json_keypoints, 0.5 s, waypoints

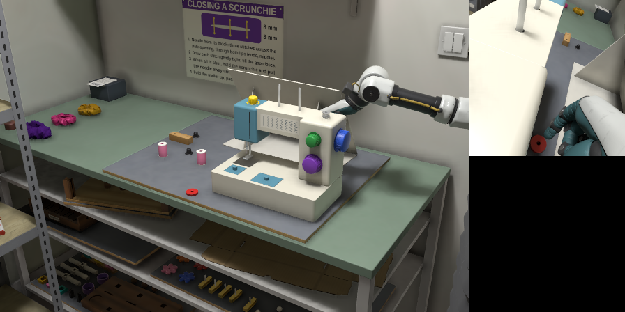R 504 -453 945, 8 26 -96, 93 -38 -2, 31, tips 15 15 124, 15 78 125, 6 44 74, -10 40 66, -21 39 59. Base. Camera 260 964 1570, 32 -85 -42, -94 -34 -2
{"arm": {"points": [494.4, -484.2, 1060.3, 480.9, -443.2, 945.5, 527.9, -462.2, 944.4], "thumb": [14.9, 15.3, 124.2], "index": [15.4, 78.3, 125.0], "middle": [6.2, 43.6, 74.4], "ring": [-9.8, 40.2, 66.3], "little": [-20.9, 39.4, 59.2]}, "base": [0.0, 0.0, 0.000]}

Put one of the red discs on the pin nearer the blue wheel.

{"arm": {"points": [497.4, -539.4, 968.7, 532.0, -464.2, 878.2, 569.4, -498.4, 878.2], "thumb": [14.9, 15.5, 124.3], "index": [15.4, 78.5, 125.0], "middle": [6.2, 43.7, 74.7], "ring": [-10.3, 40.3, 66.2], "little": [-21.4, 39.4, 58.6]}, "base": [0.0, -0.1, 0.000]}
